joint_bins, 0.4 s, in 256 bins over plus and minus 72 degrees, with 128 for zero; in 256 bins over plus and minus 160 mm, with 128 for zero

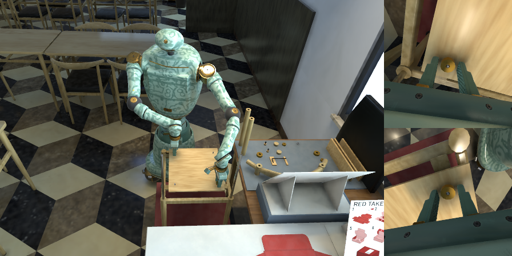R joints 74 -13 -98 67 95 -94 8, 407 132 743, 1 0 -100, -97 -24 -1, 35. L joints 66 45 -66 54 99 -90 146, 567 446 743, 0 0 -100, -91 -41 0, 35. Torso joints 275. Base. Camera 1570 494 1976, -75 -17 -65, -26 97 5

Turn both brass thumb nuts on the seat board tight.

127 128 129 127 127 127 47 80 126 127 133 126 126 126 42 0 129 128 128 128
